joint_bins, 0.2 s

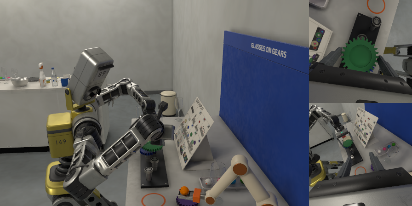R joints 108 104 -67 94 -38 95 -46, 307 -426 342, 46 73 -51, 85 -53 1, 52. L joints 106 21 -102 106 -67 53 -20, 370 -66 120, -7 -47 -88, -99 14 1, 106. Torso joints 337. Base. Camera 5 -1307 769, 28 91 -31, 95 -30 -2

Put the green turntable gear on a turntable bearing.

128 128 128 128 128 128 128 120 128 108 128 116 126 129 137 223 128 128 128 128
